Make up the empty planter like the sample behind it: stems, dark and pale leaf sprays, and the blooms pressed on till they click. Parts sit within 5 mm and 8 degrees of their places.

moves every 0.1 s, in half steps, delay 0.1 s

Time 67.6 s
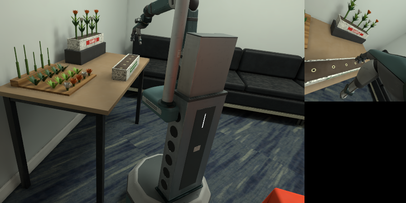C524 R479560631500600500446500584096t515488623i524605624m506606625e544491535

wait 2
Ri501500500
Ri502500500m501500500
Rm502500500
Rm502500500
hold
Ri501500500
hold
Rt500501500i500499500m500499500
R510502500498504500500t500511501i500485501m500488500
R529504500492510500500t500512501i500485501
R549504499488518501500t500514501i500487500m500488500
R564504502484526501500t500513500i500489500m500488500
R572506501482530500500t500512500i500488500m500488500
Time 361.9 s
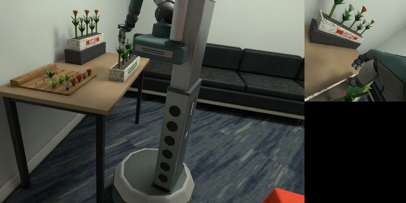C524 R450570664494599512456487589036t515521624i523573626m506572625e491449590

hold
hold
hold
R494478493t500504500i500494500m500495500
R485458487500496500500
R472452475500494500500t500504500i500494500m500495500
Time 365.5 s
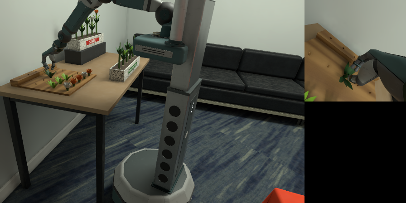C524 R349606575500600500403500526021t515529624i523565626m506565625e438491555

R502514500
R502530500
R502536500
R500530500
R500516500
hold
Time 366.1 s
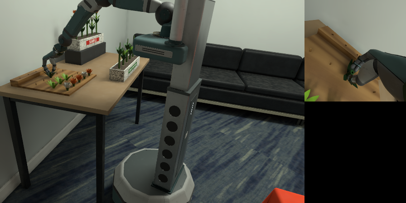C524 R349612575500600500403500526020t515530624i523565625m506565625e438497555

Rm500500501
Ri501500500
Rt499498501
Rt499503501i500495500m500495500
hold
Rt500505500i500495500m500495500
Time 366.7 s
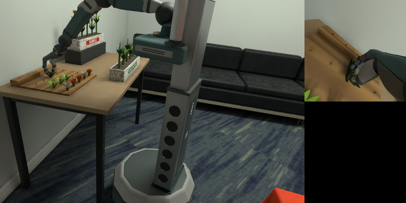C524 R349613575500600500403500526016t515531625i524562626m506562626e438497555

Rt500506500i500495500m500495500
Rt500506500i500495500m500495500
Rt500500499i500494500m500499500
Rt500500499i500494500m500500499
Rt500507498i500498499m500496498
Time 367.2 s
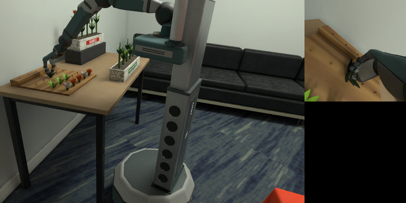C524 R349613575500600500403500526008t515534625i524555626m506558626e438497555

Rt501511497m500495498
Rt501510498
R500494502i499498499
R503472503
R510450510500502500500i499496499
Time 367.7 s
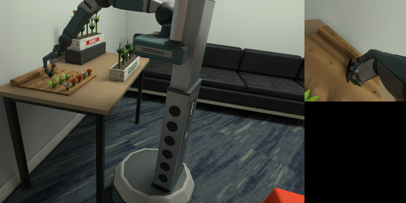C524 R350611575500600500403500526005t515537625i524556626m507558626e438495555

R527434529500506500500m499495498
R545430547500510500500t501508498
R558436561500512500500
R568444569500514500500t501509497i498496498m500494498
R571452572500516498500
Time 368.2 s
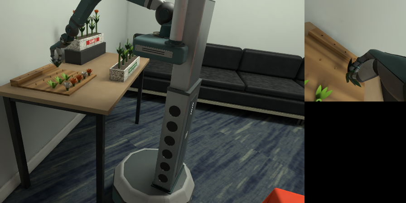C524 R361594587499600500406499535005t515537625i524555626m506557626e445475561

R572456574500516498500
R573460578500516498500
R574462578500518500500
R574464578500518500500
R574466578500518498500
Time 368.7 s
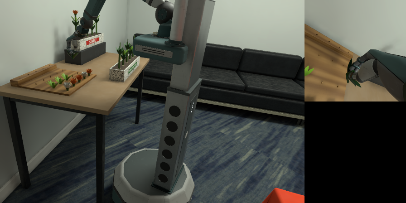C524 R380583607499600500413499549005t515536625i523555625m506557626e456462569

R575466580500518498500
R577468581500520498500
R577468581500520500500
R577468579500520500500
R577468579500520500500
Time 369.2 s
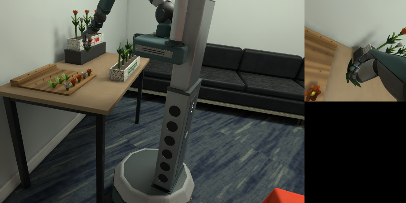C524 R397576625499600500422500562005t515536625i523555625m506557626e465456575

R577468579500520498500
R575466580500520498500
R577466579500520500500
R577466579502520500500
R577466581502520500500
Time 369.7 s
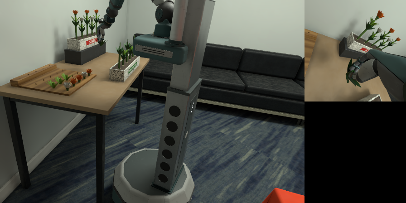C524 R417567645500600500435500576005t515536625i523555625m506557626e477450581

R575466582500518500500
R575466580500518498500
R576464577500518498500
R575462580500518500500
R575464580500518500500
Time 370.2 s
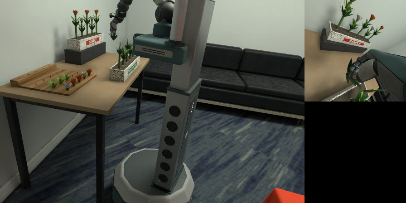C524 R435558666500600500448500586005t515536625i523555625m506557626e487447586

R575464580500518500500
R575466580502518500500
R575468580502516500500
R577472579500516500500
R574476578500516500500
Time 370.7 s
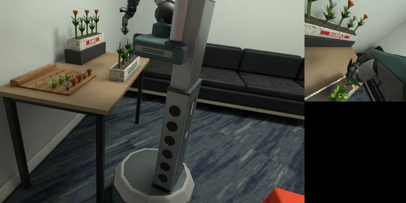C524 R454549686500600500463500593005t515536625i523555625m506557626e495449591

R566482567500514500500
R553492556502510500500
R537498539502508500500
R526502525
R516502515
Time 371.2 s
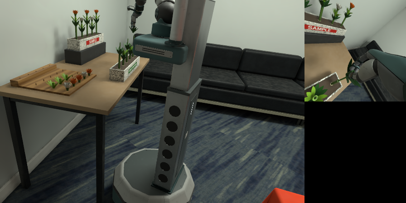C524 R468546701500600500473500596005t515536625i523555625m506557626e501454599

R510502508500502500500
hold
hold
hold
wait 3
R500508498503494497500
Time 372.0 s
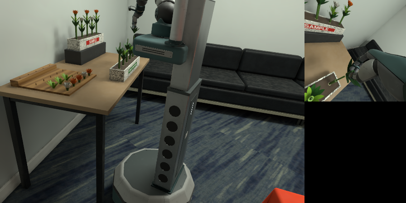C524 R469546703500600500474500596005t515536625i523555625m506557626e501455599

R498514498507488492500
R498518498507488492500
R498516498505490495500
R500516498503494497500
R500516498
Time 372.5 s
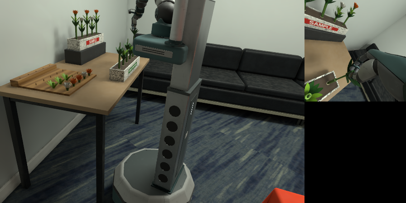C524 R469550702505600505465497594005t515536625i523555625m506557626e501456600

R500516498
R500514500
R500508500
hold
hold
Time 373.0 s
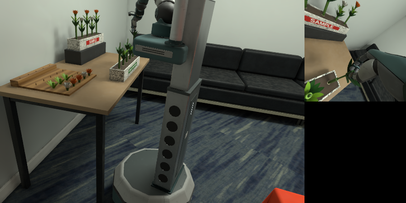C524 R469553702505600505465497594005t515536625i523555625m506557626e501457600

Rt501509498i500496499m500494497
hold
hold
R500544500t500505499i499498500m499497499
R500586500t500500499i499500500m499500500
R500598502t500498499i499503499m500502500
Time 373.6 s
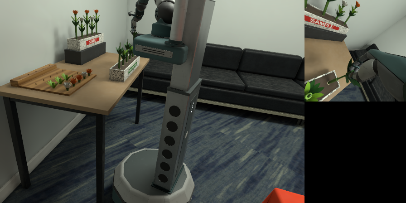C524 R469559702505600505465497594006t515536625i524555626m506557626e500461603

R500578502t500496500i500505500m500504500
R502544498t500490500i501511500m500511500
Rt500486500i500516500m500515499
R500500500t500489499i500512499m500511499
R500500500t500489500i500511500m500508499
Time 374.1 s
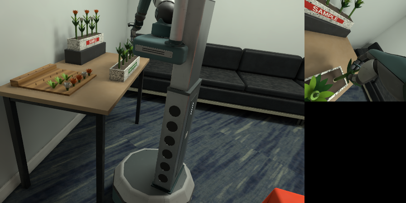C524 R469572702505600505465497594020t515530624i524564625m506567625e499467606

R500486500t499488501i501510501m500505500
R500468498t499487501i501510501
R498460498t499489501i501508501m500501501
R492462500t500499500m500501500
R482474504498500502500t500509500i500497500m500498500
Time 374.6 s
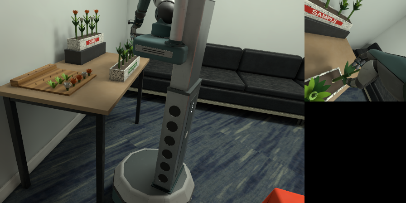C524 R469566702505600505465497594045t515516624i524577625m506575625e499463604

R473486506497500503500t500505500
R469498507497500503500t500501500i500499500m500501500
R469504507497502503500t500503500i499499500m500498500
R473512506497502505500t500499500i500498500m500499500
R477518507497502503500t500503500i500498500
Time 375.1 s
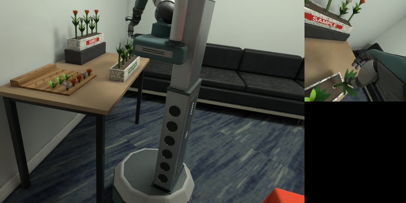C524 R462564704502600502466499594036t515523624i524574625m506573625e496466605

R483524508498502502500t500498500
R490526508498504502500t500499500
R492528512
R494522520500502502500
R498514527
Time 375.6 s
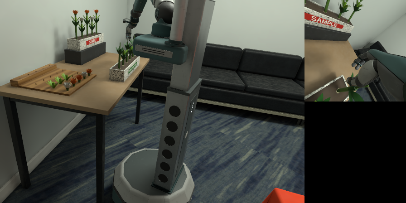C524 R458570706500600500468500595036t515522624i524573625m506573625e495473608

R502506528500502500500
R503500522
R503500514
R504500507
hold
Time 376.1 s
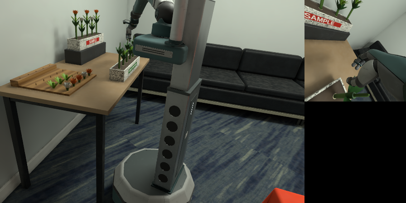C524 R458571712500600500469500595036t515522624i524573625m506573625e495479611

R500498500
hold
hold
hold
R495480495t500505500i500496500m500496500
R487460487500498500500
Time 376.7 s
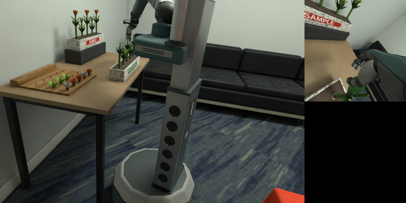C524 R458571712500600500469500595036t515522624i524573625m506573625e495478610

R481454480500496500500i500496500m500496500
R477464472500496500500t500504500i500496500m500496500
R467474452500492500500i500496500m500496500
R454480428500490500500i500499500m500499500
R445490410500486500500t500506498i499498499m500498499
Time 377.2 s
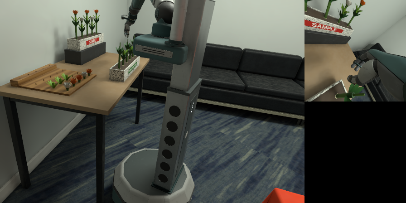C524 R452562703500600501465499593023t515528624i524566625m506566625e492465603

R442502402500486500500t500501500i500499500m500499500
R441512400498484500500t500504499i500498500m500498500
R441518400498484500500t500504499i500498500m500498500
R441522400498484500500t500498501i500501501m500501501
R443524400498484500500t500496501i500501500m500501500
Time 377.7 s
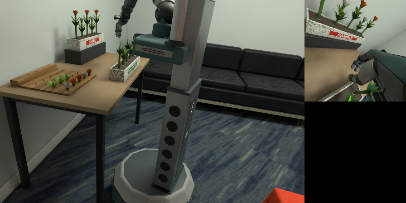C524 R438564678500600501452499588016t515533623i524564625m506564625e486455593

R444524402498482500500
R444526402500482500500
R442528402500482500500
R443530400498480500500
R444530402498480500500
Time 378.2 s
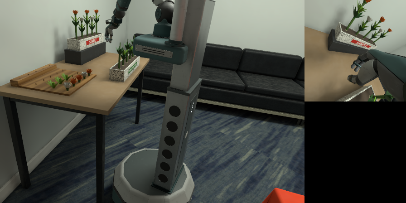C524 R424570652500600501439499579021t515529624i524565625m506565625e479452585

R444530402500480500500
R444530402500480500500
R443530400498480500500
R445532397498480500500
R445532399500478500500
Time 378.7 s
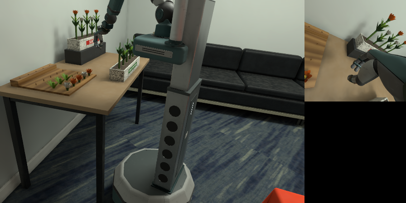C524 R411578629500600501427500568021t515529624i524565625m506565625e471452578

R445530399500478500500
R445528399500478500500
R447528397500478500500
R447528397500478500500
R449526397498478500500
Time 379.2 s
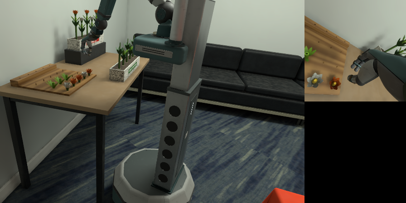C524 R397586601500600501413500550021t515529624i524565625m506565625e459457567

R451528396500478500500
R449528397500476500500
R449530397500478500500
R451534396498478500500
R453538398498480500500
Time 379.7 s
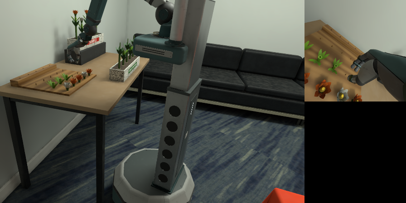C524 R384594575500600500405500531021t515529624i524565625m506565625e449464556

R457542405500480500500
R461546414500482502500
R470540437500488502500
R481532459500492500500
R491516479
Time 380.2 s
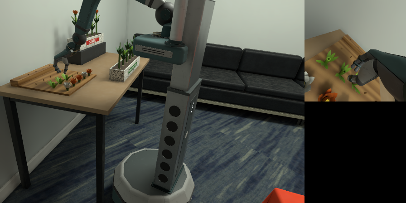C524 R375604555500600500401500517021t515529624i524565625m506565625e443472547

R498506492
hold
hold
hold
R498514498
R498526498
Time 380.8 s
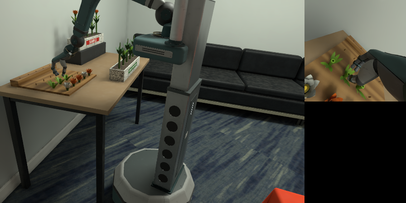C524 R374606553500600500401500515021t515529624i524565625m506565625e441475546

R500532500
R500528500
hold
R500506500
Ri500500501m500500501
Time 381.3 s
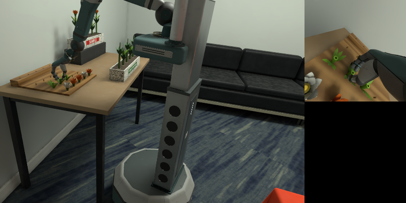C524 R373612553500600500401500515020t515530624i524565625m506565625e439480546

R500502500500500500500
Rt500504501i500497501m500496501
Ri500495500m500495500
Rt500504500i500494500m500495500
Rt500506500i500494500m500495500
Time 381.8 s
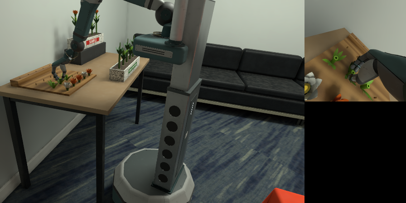C524 R373613553500600500401500515013t515533625i524561626m506561625e439480546

Rt500506500i500494500m500495500
Rt500501500i500494500m500499500
Rt500502499i500495499m500498499
Rt500507498i500498499m500496498
R502496500t500509497
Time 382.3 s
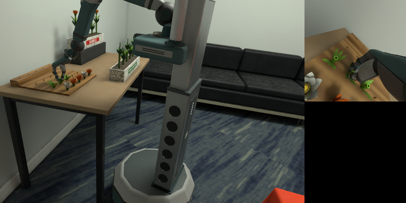C524 R373613553500600500401500515006t516535625i524553626m506558626e439480546

R502476502
R507452505500502500500i499499499m500495498
R522432516500504500500i499498499
R541422528500508500500
R558420540500510500500
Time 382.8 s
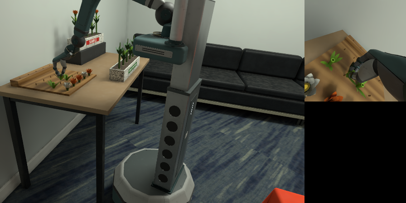C524 R375604554500600500401500516005t516537624i524554625m506559626e442472547

R568424547500512500500t500507498m500494497
R572430550500514500500t500508498
R575434551500514498500i499497499m499493497
R578438555500516498500t500509497
R578440557500518498500
